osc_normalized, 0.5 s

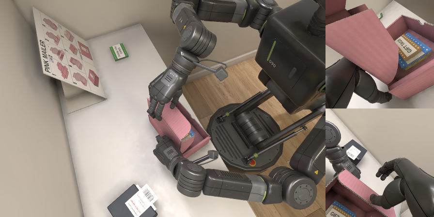R 590 18 247, 15 5 -99, 94 32 15, 44, tips 15 18 124, 23 76 126, 6 76 126, -10 41 66, -21 39 60. L 613 77 44, 4 -23 -97, -14 96 -23, 72, tips 15 -4 124, 24 -90 125, 7 -90 125, -10 -40 66, -22 -39 59. Base. Camera 696 302 781, -16 -48 -86, -92 40 -5

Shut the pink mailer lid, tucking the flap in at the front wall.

[-0.215, -0.044, -0.307, -0.026, 0.064, 0.002, 0.20, -0.001, 0.015, -0.001, -0.001, -0.013, 0.001, 0.000, -0.012, 0.000, 0.000, 0.000, 0.000, 0.000, 0.000, 0.000, 0.000, 0.000, 0.000, 0.000, 0.000, 0.000, -0.51, 0.000, 0.000, 0.000, 0.000, 0.000, 0.000, 0.000, 0.000, 0.000, 0.000, 0.000, 0.000, 0.000, 0.000, 0.000, 0.000, 0.000, 0.000]
